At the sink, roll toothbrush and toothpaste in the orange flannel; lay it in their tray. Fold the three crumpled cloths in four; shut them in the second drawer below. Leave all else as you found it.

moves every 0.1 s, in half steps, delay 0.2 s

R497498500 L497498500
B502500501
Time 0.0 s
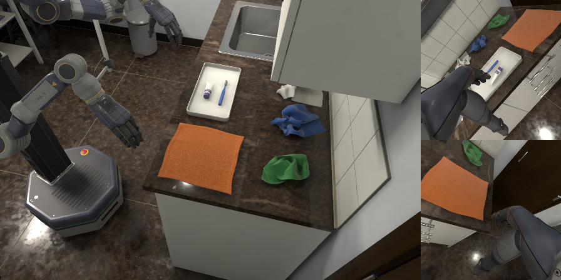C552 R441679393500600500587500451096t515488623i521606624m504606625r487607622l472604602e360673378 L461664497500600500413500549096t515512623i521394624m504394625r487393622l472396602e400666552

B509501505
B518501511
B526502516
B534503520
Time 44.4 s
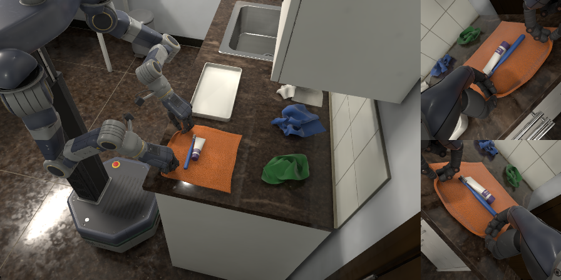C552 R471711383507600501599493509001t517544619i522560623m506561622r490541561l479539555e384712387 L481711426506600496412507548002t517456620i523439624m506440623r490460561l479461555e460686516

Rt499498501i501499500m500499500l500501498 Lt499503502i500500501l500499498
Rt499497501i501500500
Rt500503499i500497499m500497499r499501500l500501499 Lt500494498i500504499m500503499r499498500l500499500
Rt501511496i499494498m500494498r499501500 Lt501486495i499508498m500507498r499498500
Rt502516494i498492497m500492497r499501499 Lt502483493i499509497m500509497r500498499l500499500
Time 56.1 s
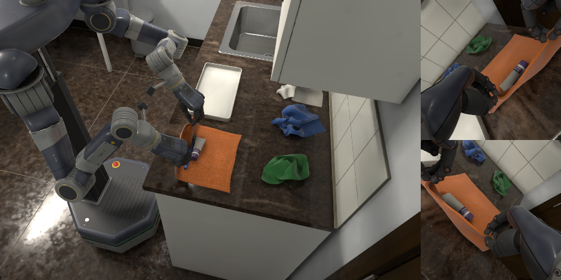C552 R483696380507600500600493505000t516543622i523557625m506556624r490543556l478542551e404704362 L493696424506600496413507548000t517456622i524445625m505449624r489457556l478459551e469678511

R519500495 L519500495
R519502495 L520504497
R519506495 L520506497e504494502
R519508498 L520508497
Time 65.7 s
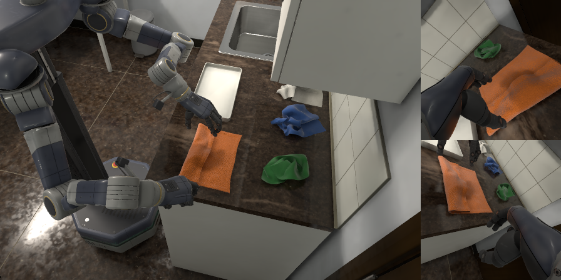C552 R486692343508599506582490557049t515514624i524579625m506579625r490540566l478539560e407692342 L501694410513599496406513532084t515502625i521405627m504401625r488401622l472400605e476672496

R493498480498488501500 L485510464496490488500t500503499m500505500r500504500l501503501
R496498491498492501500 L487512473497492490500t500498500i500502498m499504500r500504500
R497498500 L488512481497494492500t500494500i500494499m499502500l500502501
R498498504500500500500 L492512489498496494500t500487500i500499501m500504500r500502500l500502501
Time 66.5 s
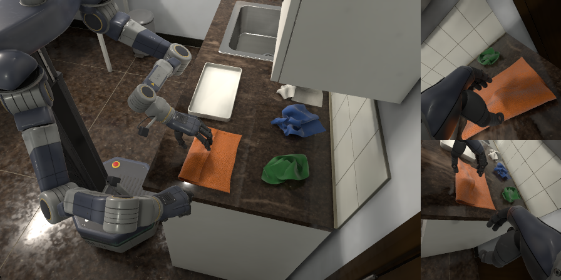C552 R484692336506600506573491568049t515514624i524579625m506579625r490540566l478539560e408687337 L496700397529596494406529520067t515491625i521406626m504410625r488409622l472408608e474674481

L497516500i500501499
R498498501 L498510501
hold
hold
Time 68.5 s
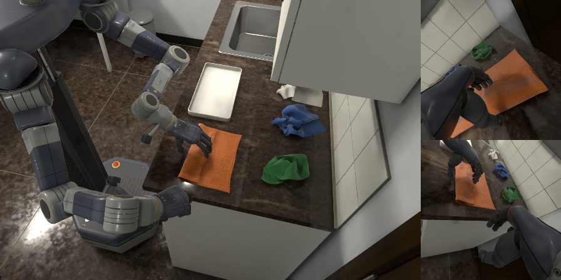C552 R484692336506600506573491568049t515514624i524579625m506579625r490540566l478539560e408687338 L495708396522597495405523520070t515496624i521411625m504411625r487410622l473410609e472676481

L501502502502500509500t500498500i500502500r501503500l500502500
L498502501503500508500t500499500i500501500r500501500l500501500
L498502501503500508500t500498500i500502500r500503500l500502500
L500500503t500499500i500501500m500501500r499500500l500500501
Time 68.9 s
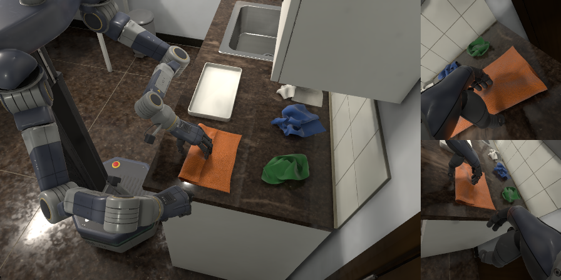C552 R484692336506600506573491568049t515514624i524579625m506579625r490540566l478539560e408687338 L496709396517598496404517520068t515495624i521412625m504412625r488411622l473410609e472676481

L500500503500500503500t500498500i500502500m500503500r500502500l500501500
Lt500495500i500503500m500502500r500506500l500505500
Lt500496500m500503500r500503500l500502500
L497500502t500496500i500503500m500501500r500505500l500505500
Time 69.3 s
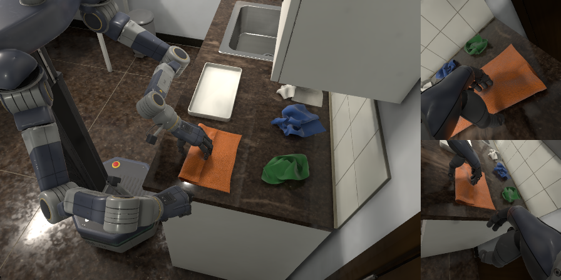C552 R484692336506600506573491568049t515514624i524579625m506579625r490540566l478539560e408687338 L495709396513599497403513520065t515493624i521414625m504413625r487413622l473412609e472676480

Lt500492500i500505500m500503500r500504500l500504500
Lt500499500i500501500m500501500r500503500l500503500
L498498504t500494500i500504500m500503500r500503500l500502500
L498498504499500498500t500489499i500507500m500505500r500503500l500503500
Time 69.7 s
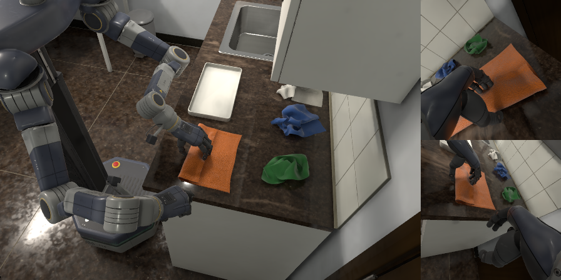C552 R484692336506600506573491568049t515514624i524579625m506579625r490540566l478539560e408687338 L495710396513599497403513520054t515486624i521418625m504416625r487420622l473418609e472676480

Lt501486498i500508499m500505499r500503500
L497500502i500507499m500505499r500504500l500504500
Lt500493499i500506500m500504500r500506500l500504500
Lt500498500i500504500m500502500
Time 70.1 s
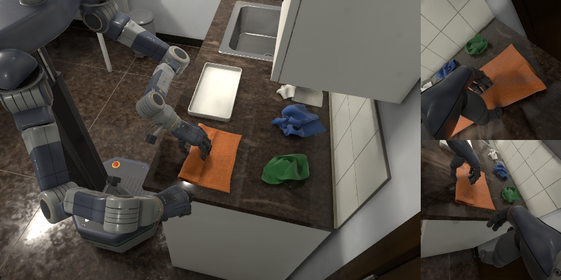C552 R484692336506600506573491568049t515514624i524579625m506579625r490540566l478539560e408687338 L495709396513599497403514520042t516479624i521423625m504420625r487422622l473421609e472676480

Lt499499500i500503500l500502500
Lt499497500i500504500m500502500r500505500l500502500
Lt500492499i500506500m500503500
Lt500487498i500508499m500504500
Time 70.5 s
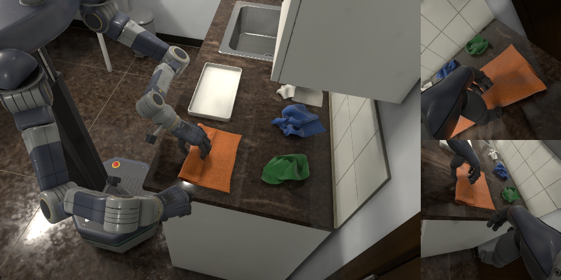C552 R484692336506600506573491568049t515514624i524579625m506579625r490540566l478539560e408687338 L495709396514599497403514520042t516480624i521424625m504422625r487424622l472425609e472676480

Lt500486498i500508499r501504499l500501500
L497502502i500508499m500504500l500502500
Lt500487498i500508499m500504499
Lt500487498i500508499m500504499r500503499
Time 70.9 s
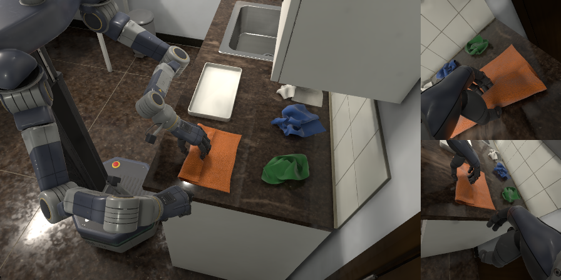C552 R484692336507600506573491568049t515514624i524579625m506579625r490540566l478539560e408687338 L495709396514599497403514520039t516479624i521426625m504424625r487425622l472427609e472676480

Lt500489498i500506499m500505499l500503500
Lt500492498i500505499m500504500l500504500
Lt500492498i500506499m500504500
Lt500492498l500503500
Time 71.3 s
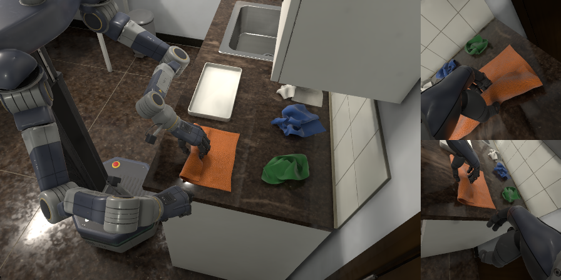C552 R484692336506600506573491568049t515514624i524579625m506579625r490540566l478539560e408687338 L495709396513599497403514520024t516470623i521432625m504429624r487427621l472430609e472676480

Lt500492498i500506499m500503499
Lm500503499
Lt500491498i500506499
hold
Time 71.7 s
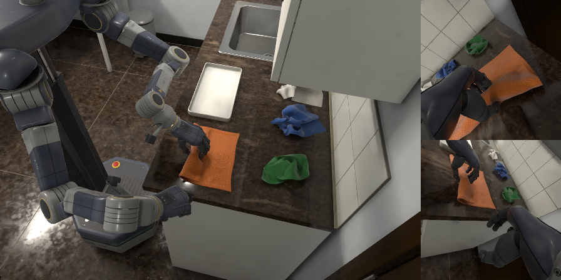C552 R484692336507600506573491568049t515514624i524579625m506579625r490540566l478539560e408687338 L495709396513599497403514520022t516469623i521433625m504430625r487427621l472433609e472676480

L500496503500500503500m500503500l500501500
L501494502502500506500m500504500
L503490500503500510500i500507499
L501488502503500513500t500490498l500501500
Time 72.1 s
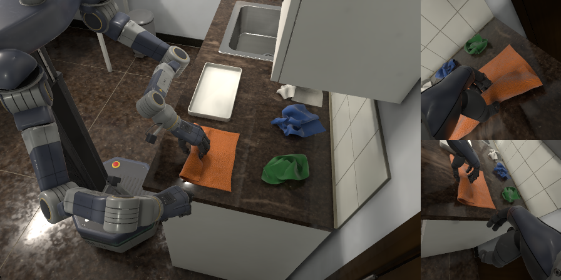C552 R484692336506600506573491568049t515514624i524579625m506579625r490540566l478539560e408687338 L495709396512599497403512520022t516469623i521433625m504430625r487427621l472434609e472676480

L502488503503500513500m500504499
L503488500503500513500t500489497i500508498m500505498l500502500
L503488500502500516500
L506490501505500519500
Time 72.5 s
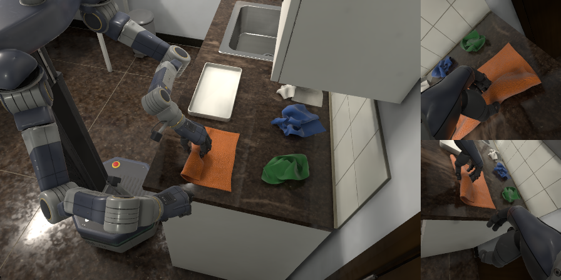C552 R484692336506600506573491568049t515514624i524579625m506579625r490540566l478539560e408687338 L496707396503600500402503521022t516469624i521434625m504431626r487428621l472435609e473674479

L508490501506500521500e509480488
L508490501504502522500e509480488
L507492500504502522500e506482485
L507492500505500524500
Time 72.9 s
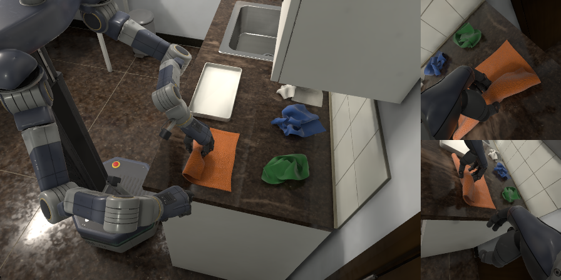C552 R484692336506600506573491568049t515514624i524579625m506579625r490540566l478539560e408687338 L497705396487599503403487520021t516469624i521434625m504431625r487428621l472436609e474671476

L507492500504500525500
L510496500504502522500
L510498500504502522500
L510498500504502522500
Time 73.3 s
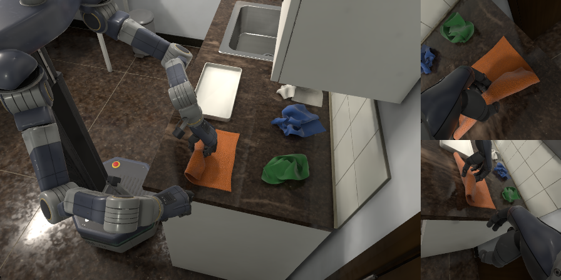C552 R484692336506600506573491568049t515514624i524579625m506579625r490540566l478539560e408687338 L498704395469595507407468520021t516469624i521434625m504431625r487428621l472436609e475668473

L510498500506502521500
L510498500505500519500
L510500500505500519500
L511500502505502519500
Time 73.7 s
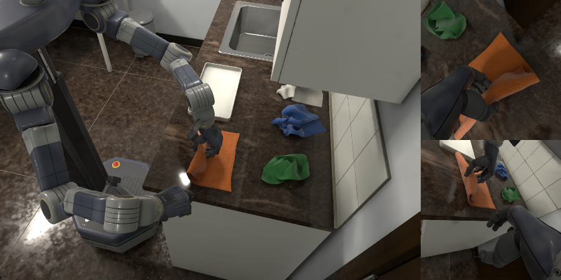C552 R484692336506600506573491568049t515514624i524579625m506579625r490540566l478539560e408687338 L500703395454588511414452520021t516469624i521434625m504431625r487428621l472436609e475664468

L510500500503502518500
L510500500504500515500
L508500501504500512500
L506500501503500513500
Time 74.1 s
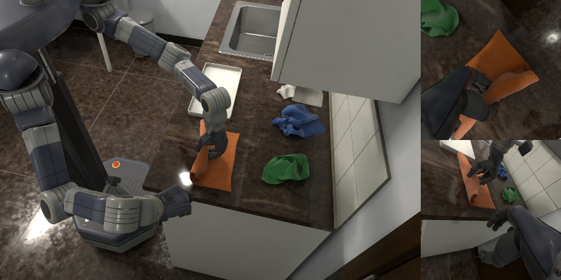C552 R484692336506600506573491568049t515514624i524579625m506579625r490540566l478539560e408687338 L502704394441580514423440519021t516469623i521434625m504431625r487428621l472436609e475659462

L508500501501500512500
L507502502502500509500
L504502502503500508500r500501500
L501500502
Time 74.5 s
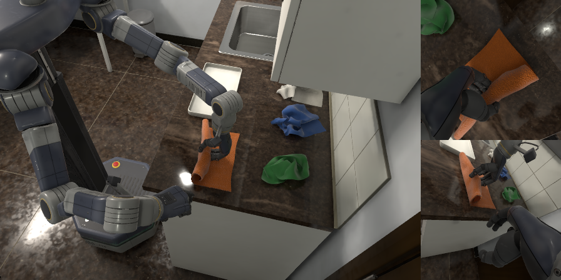C552 R484692336506600506573491568049t515514624i524579625m506579625r490540566l478539560e408687338 L504704394434573516429432518021t516469623i521434625m504431625r487428621l472436609e473653455

L497500502501500502500
hold
R498498504 Lr500501500
hold
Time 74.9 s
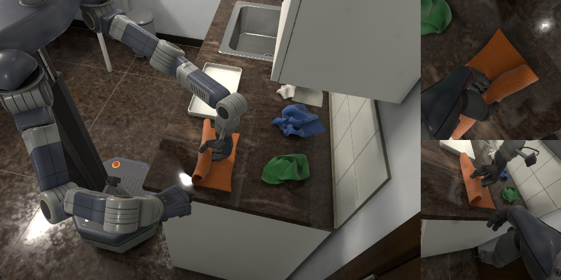C552 R484692336506600506573491568049t515514624i524579625m506579625r490540566l478539560e408687338 L505704394431571517431429516021t516469623i521434625m504431625r487428621l472436609e470649449

hold
hold
L495498506
hold
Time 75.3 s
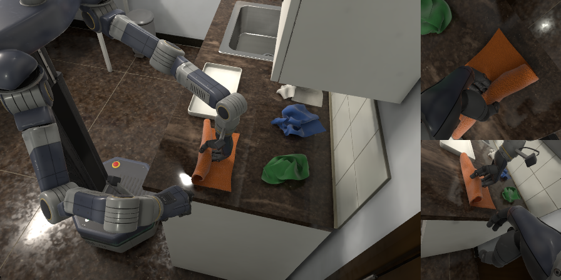C552 R484692336506600506573491568049t515514624i524579625m506579625r490540566l478539560e408687338 L505704394432571517431429517021t516469623i521434625m504431625r487428621l472436609e470649449

Lr500501500
hold
hold
L498500504
L501500504499498498500t500494499i500504499m500504500r500502500l500498500
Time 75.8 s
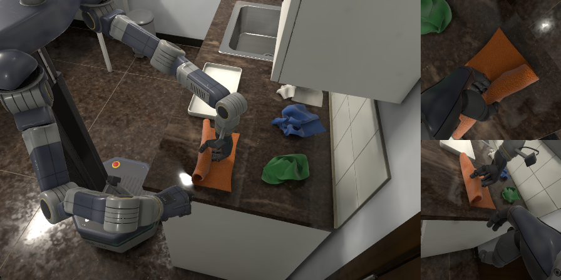C552 R484692336506600506573491568049t515514624i524579625m506579625r490540566l478539560e408687338 L505704394432571517431429517021t516469623i521434625m504431625r487429621l472436609e471649450

L502498503496498495500t499501500i500501500m500502500r500503500l500496500
L504498502498498494500t499505501i500498500m500501500l500494500
L507498502500498493500r500503500
L506498501498498491500t499504500i500497500m501499500r500501500l500496500
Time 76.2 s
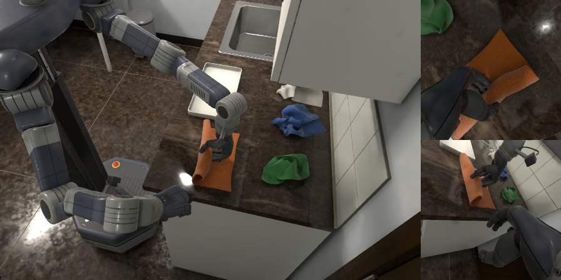C552 R484692336506600506573491568049t515514624i524579625m506579625r490540566l478539560e408687338 L506705394432572516430431517022t516470624i521434625m504432626r487429622l472434609e471650451

L505498504496498488500t500503500
L505498504496500485500t500504500i500498500m500498500r500498500l500498500
L504496505497498482500t500501500
L501496502494498479500t500501500i500498500m500498500r500497500l500498500
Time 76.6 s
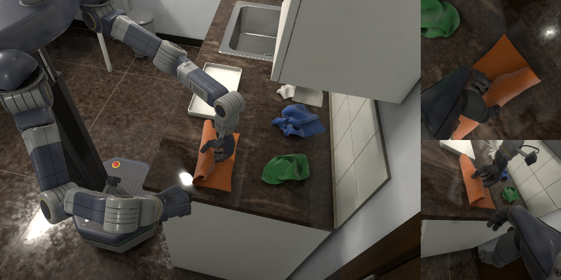C552 R484692336506600506573491568049t515514624i524579625m506579625r490540566l478539560e408687338 L508705393437577514425436517030t515476624i521431625m504431626r487431622l472429609e473652454

L501496502494498479500
L501496502495498481500t500501500i500498500m500498500r500498500l500497500e508510524
L504496502497498482500
L504498502496498485500t500502500i500498500m500498500r500498500
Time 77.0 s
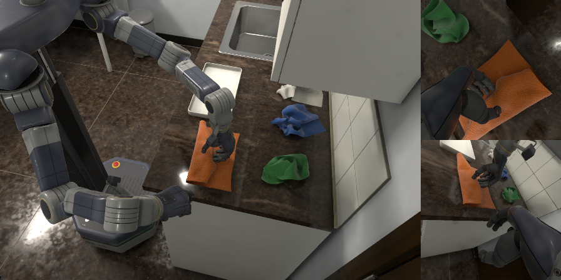C552 R484692336506600506573491568049t515514624i524579625m506579625r490540566l478539560e408687338 L509705393448585511417447518033t515478624i521429625m504429626r487429622l472427609e475658461

L506498501496498485500
L506496501497498487500t500502500i500498500m500498500r500498500l500498500
L504496502497498487500
L501498502497498487500t500502500m500498500r500499500
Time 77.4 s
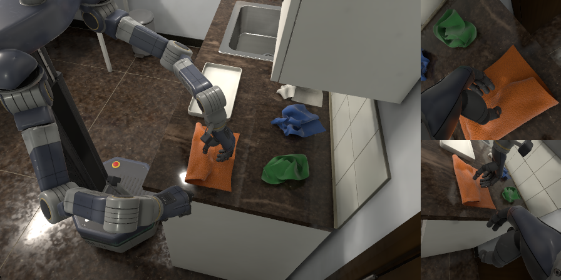C552 R484692336506600506573491568049t515514624i524579625m506579625r490540566l478539560e408687338 L511704393461592508410460517037t515479624i521427625m504427626r487426622l472425609e476660465

L500498503497498487500i500499500
L500494503496498485500t500503500i500498500m500498500r500498500l500498500
L498492504497498482500
L494490505497498482500t500503500i500497500m500497500r500497500l501497500
